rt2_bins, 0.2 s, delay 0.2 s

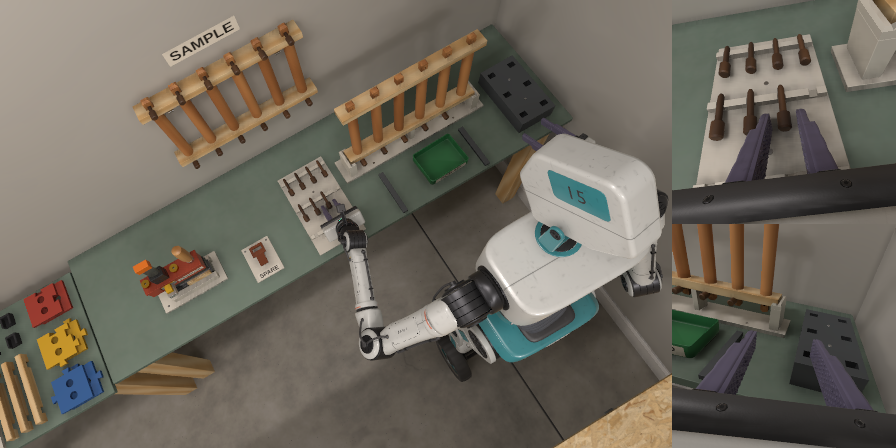R 421 -297 134, 95 17 -26, 17 -98 0, 70. L 579 371 23, 77 0 -64, 1 -100 0, 32. Base. Camera -54 480 1631, 33 -6 -94, -48 -87 -12

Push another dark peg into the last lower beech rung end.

0 128 128 128 128 128 128 116 128 128 128 128 128 128 255 128 128 128
